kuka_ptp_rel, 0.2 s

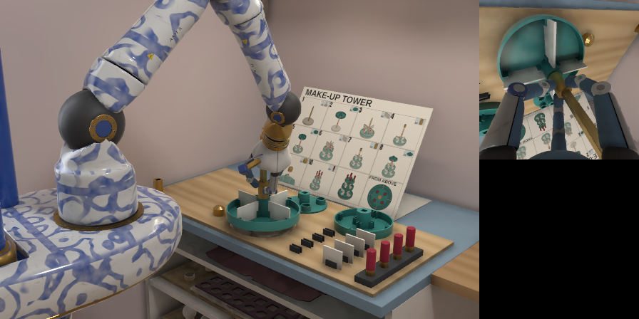R joints 4 39 0 115 62 32 -126, 524 91 113, 19 46 -87, 35 79 50, 19, tips 0 -14 144, 18 9 145, -17 8 145. Torso joints 582. Camera -367 -973 626, 58 76 -31, 79 -61 0

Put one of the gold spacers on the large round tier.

GRIP(23.1)
SET_thumb({thumb_x 0.0, thumb_y -3.4, thumb_z 0.3})
SET_index({index_x 23.1, index_y 8.3, index_z 11.4})
SET_middle({middle_x -22.2, middle_y 8.1, middle_z 10.5})
